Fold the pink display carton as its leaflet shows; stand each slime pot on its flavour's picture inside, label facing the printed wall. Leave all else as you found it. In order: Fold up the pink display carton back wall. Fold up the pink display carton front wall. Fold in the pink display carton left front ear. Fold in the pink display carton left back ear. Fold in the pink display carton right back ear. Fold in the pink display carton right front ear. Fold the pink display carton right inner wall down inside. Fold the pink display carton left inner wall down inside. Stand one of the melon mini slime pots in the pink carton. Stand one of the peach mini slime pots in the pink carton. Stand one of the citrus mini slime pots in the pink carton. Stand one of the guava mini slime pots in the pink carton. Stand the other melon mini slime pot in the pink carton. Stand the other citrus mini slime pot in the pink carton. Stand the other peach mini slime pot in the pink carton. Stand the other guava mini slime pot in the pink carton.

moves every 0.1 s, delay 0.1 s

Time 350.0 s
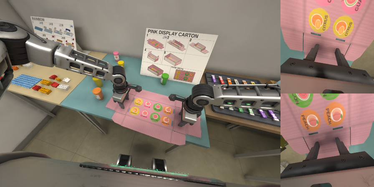C552 R554616302500600500531500595054e616535277 L478616327500600500468500405055e418523313 E506552

R499487504500500500500 L501489497
R499482511 L506484497502500499480e502487500
R497488524498500501500 L513488495509500497500e505487501
R495495537497501501500 L519494493516500495461e507494502
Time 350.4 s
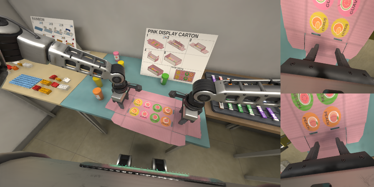C552 R553611308500600499531501595054e615533279 L481612326502600506468507405055e419519313 E506552

R494498542497501501500 L524498492518501494500e510503504
R493499543498500501500 L527499491519501494460
R491500543498500501500 L530499490518500494463
R488500542497501501500 L532499490516500494500
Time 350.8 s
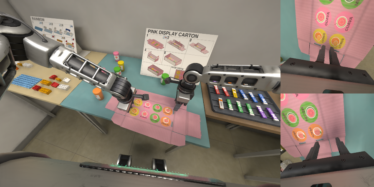C552 R550611324498600495532505595054e608533286 L491611322510595531469532411001e423521315 E506552

R481501537 L533500489510500496500
R473502532499500500500 L535502487
R466502525e462503522 L535502488
R462502519e462502519 L533502489
